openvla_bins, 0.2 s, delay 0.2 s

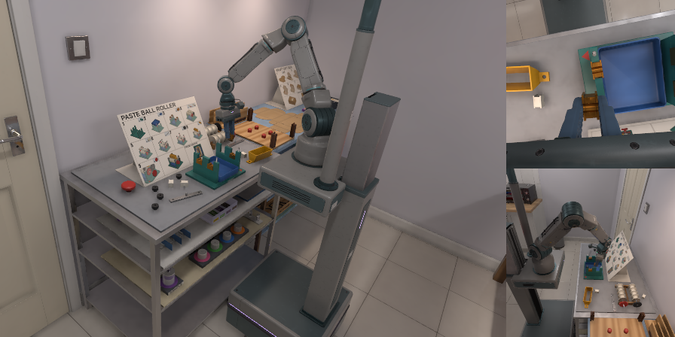R -104 -151 1559, 5 93 37, -65 32 -69, 19. Base. Camera 804, 12 -87 -48

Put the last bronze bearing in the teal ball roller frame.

126 132 130 128 127 128 0 128 128 128
